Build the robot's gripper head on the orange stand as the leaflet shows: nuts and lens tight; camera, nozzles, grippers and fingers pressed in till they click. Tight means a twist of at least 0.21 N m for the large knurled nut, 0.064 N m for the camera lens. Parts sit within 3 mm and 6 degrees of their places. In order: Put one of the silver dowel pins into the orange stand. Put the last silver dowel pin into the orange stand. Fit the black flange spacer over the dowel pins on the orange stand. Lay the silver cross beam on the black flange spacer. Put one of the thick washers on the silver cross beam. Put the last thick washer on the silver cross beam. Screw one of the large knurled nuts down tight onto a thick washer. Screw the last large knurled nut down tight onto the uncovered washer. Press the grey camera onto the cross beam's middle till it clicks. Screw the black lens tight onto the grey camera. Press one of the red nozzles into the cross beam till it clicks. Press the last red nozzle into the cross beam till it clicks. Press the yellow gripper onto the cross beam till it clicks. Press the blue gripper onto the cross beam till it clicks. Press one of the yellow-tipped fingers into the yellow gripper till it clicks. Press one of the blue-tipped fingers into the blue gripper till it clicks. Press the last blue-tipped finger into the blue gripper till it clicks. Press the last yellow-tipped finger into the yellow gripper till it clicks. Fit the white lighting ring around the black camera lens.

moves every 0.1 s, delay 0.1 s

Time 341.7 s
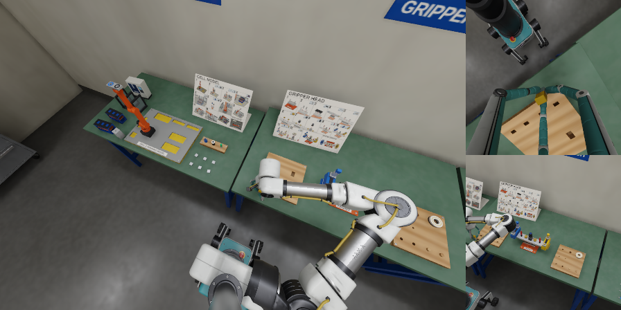C562 R533721317500600500501500600012t500486699i510505699m490506699e612630277

R548465489
R557466487499498499500t500508498
R563468485499498499500m509491496
R568471485t500508497i493496497
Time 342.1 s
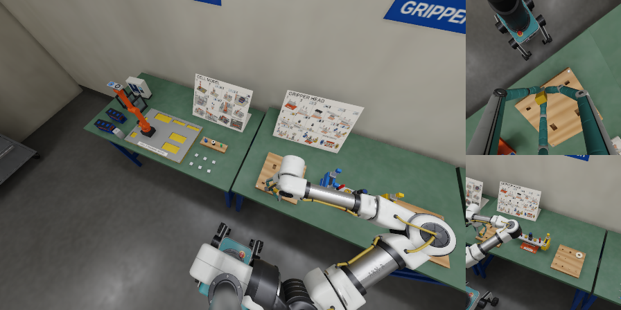C562 R552709314500600500499500600012t500486699i510505699m490506699e622625261

R570473484500498500500e526507434
R571476484e521508436
R572478483499498499500e516511442
R572480484499498499500e512513447
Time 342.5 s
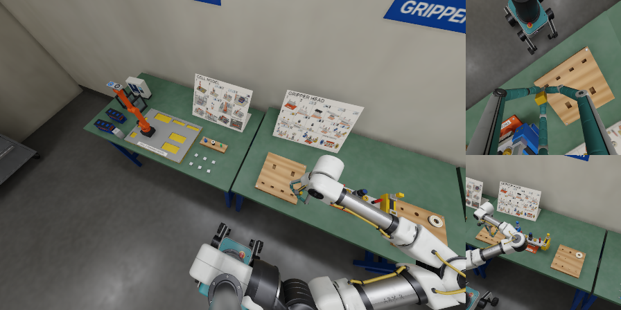C562 R577700308499600501497499600012t500486699i509505699m489505699e632627237

R572481484e509514451
R573482484500498499500e507516454
R573483484e504514462
R573485484500498498500e503515466
